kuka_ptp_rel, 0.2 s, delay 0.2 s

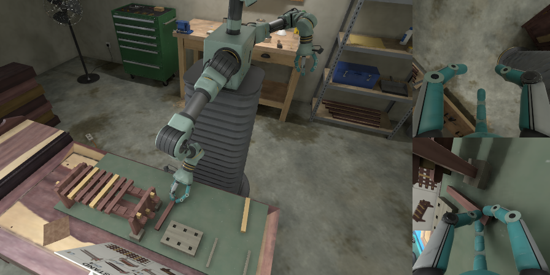R joints 152 107 115 119 34 -105 40, -42 -541 42, -16 -66 -73, 17 71 -68, 10, tips 0 -7 143, 14 4 146, -17 5 146. L joints 101 59 -81 138 -123 113 -56, 386 239 424, 26 -5 -97, -14 -99 2, 59, tips 0 37 146, 33 -19 147, -33 -19 147. Torso joints 484. Base. Camera 293 -1054 969, -25 70 -67, 93 36 3

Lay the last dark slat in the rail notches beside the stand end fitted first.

R: PTP_REL {A1 -0.39, A2 3.11, A3 0.65, A4 1.65, A5 2.43, A6 -6.56, A7 2.50}
R: GRIP(0.0)
R: SET_index({index_x -0.8, index_y 1.1, index_z -0.1})
L: GRIP(59.7)
